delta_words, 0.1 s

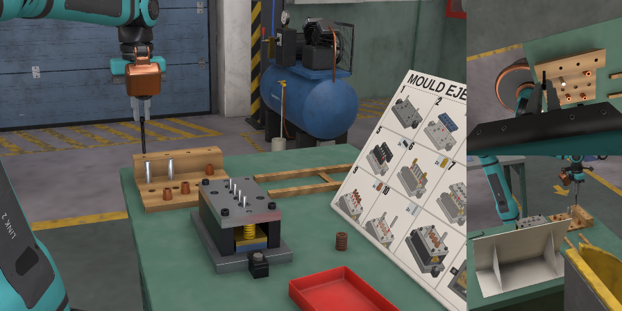R -201 278 1049, 0 100 0, 96 0 29, 11. Camera 431, 0 34 94, 100 1 0

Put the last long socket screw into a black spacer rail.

R right 17 up 33 near 15 tipaway 0 close 11
